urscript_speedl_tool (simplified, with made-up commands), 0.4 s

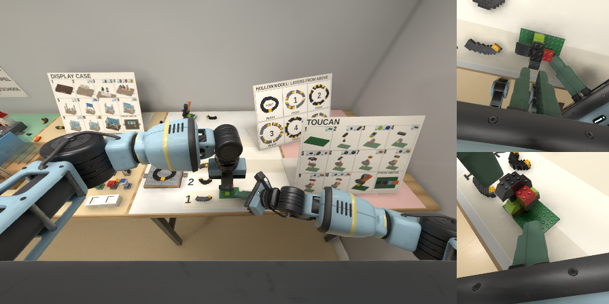R 39 570 293, -69 60 41, 51 1 86, 0. L -5 495 292, -1 100 0, 100 1 2, 10. Base. Head 0 48. Camera 589, 0 74 67, 100 0 0

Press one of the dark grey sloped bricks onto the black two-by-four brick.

right: speedl(in_tool([0.000, 0.000, 0.000, 0.00, 0.00, 0.00]), a=5)
right: rq_move(255)
left: speedl(in_tool([-0.001, 0.000, -0.019, 0.00, 0.00, 0.00]), a=5)
left: rq_move(254)
set_base([0.000, 0.000, 0.000])
set_head([0.00, 0.00])
